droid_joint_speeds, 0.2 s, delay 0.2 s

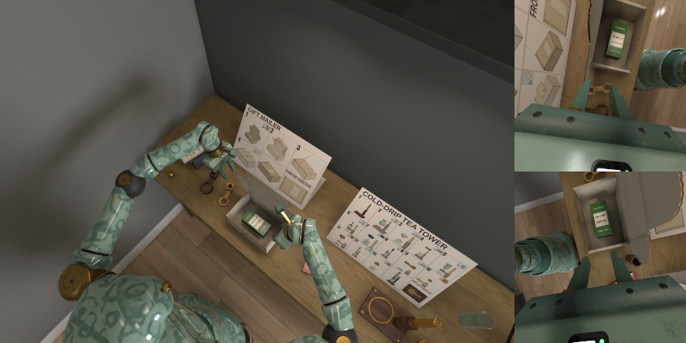R joints 105 50 -82 101 -104 95 -56, 529 -183 228, 8 38 -92, 98 -20 0, 38. L joints 110 15 -93 46 -96 105 -102, 642 94 228, -7 -37 -92, -98 19 0, 34. Torso joints 253. Base. Camera 251 -283 1280, 38 24 -89, 48 -87 -3

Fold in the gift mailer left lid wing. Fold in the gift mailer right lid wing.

[0.03, -0.09, -0.08, -0.49, 0.02, 0.11, -0.44, 0.69, 0.00, 0.00, 0.00, -0.01, 0.00, 0.00, 0.00, 0.69, 0.000, 0.000, 0.000, 0.00]
